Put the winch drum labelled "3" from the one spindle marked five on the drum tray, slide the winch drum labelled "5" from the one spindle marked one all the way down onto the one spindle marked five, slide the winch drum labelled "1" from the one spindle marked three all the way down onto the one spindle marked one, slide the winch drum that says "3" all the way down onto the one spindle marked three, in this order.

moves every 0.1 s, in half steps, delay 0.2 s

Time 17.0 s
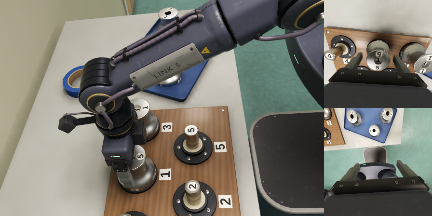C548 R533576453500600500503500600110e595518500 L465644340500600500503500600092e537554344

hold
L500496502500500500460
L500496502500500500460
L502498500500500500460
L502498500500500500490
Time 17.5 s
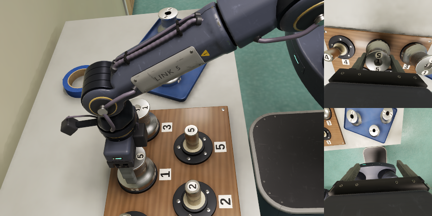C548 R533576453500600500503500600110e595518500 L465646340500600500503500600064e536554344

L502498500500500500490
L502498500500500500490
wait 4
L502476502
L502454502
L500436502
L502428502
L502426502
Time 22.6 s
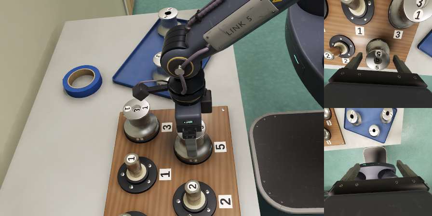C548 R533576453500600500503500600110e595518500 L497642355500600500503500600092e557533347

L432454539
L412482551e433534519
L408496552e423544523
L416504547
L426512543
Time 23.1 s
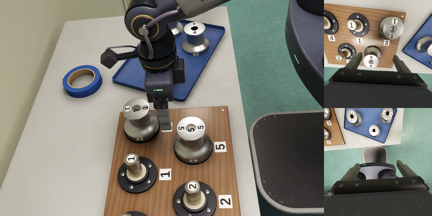C548 R533576453500600500503500600110e595518500 L483628363500600500504500600092e552535351

L449518530
L475518515
L494514506
hold
hold
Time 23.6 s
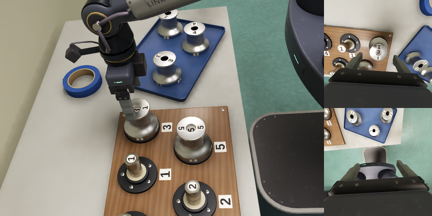C548 R533576453500600500503500600110e595518500 L466631372501600500503500600092e538545357

hold
L502516500
L502536500
L502548500
L502548500500500500482
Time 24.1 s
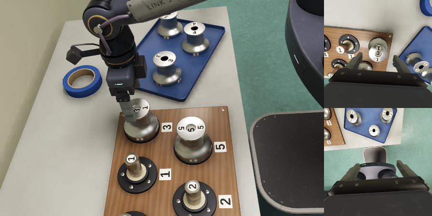C548 R533576453500600500503500600110e595518500 L466633372500600500504500600092e537545357

L502538500
L504526500
L504514500
hold
hold
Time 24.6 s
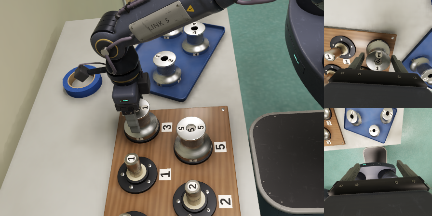C548 R533576453500600500503500600110e595518500 L466645372500600500504500600073e534549357

L500498502500500502460
L500498502500500502460
L502498500500500500460
L502498500500500500490
L502498500500500500490
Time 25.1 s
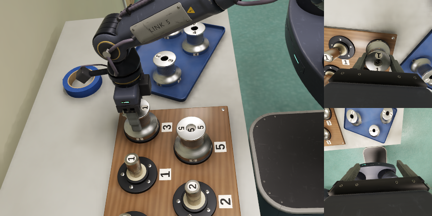C548 R533576453500600500503500600110e595518500 L466646372500600500504500600064e534549357

L502498500500500500490
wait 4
L502474500
L502448500
L502428500
L500422498
L500420494
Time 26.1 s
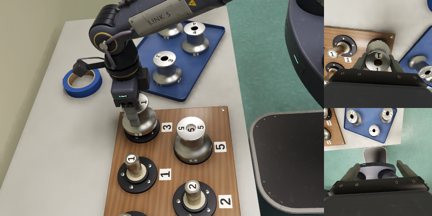C548 R533576453500600500503500600110e595518500 L466639372500600500504500600064e535548357

L501422484
L500442454
L497458420
L498478396
L498494390
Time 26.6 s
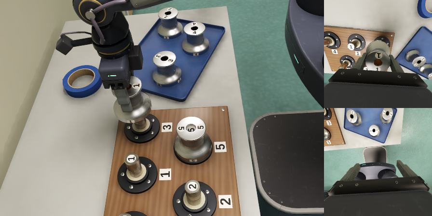C548 R533576453500600500503500600110e595518500 L466622368500600500504500600064e541542356

L498514406
L499524426
L500524458
L501518484
L502508500
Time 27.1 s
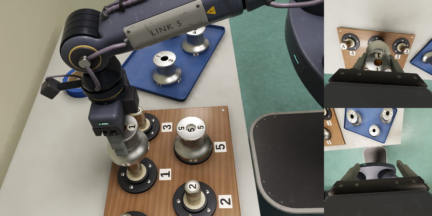C548 R533576453500600500503500600110e596518500 L465624341500600500503500600064e541546347

hold
hold
hold
L502508502
L502520502
L504526500
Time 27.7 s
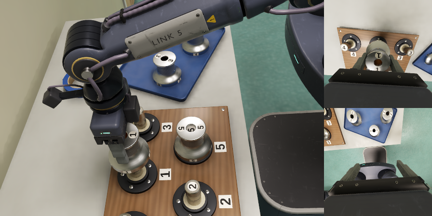C548 R533576453500600500503500600110e596518500 L465626340500600500504500600064e541547346

L504526500
L502532502
L502536502e488518492
L502542502e488520490
L502544502
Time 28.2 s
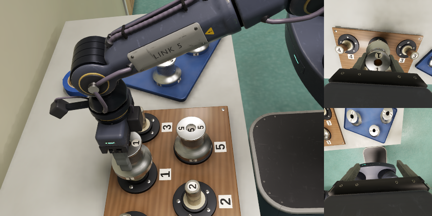C548 R533576453500600500503500600110e595518500 L465634340500600500504500600064e539550346

L502538502
L502522502
L502508502
hold
hold
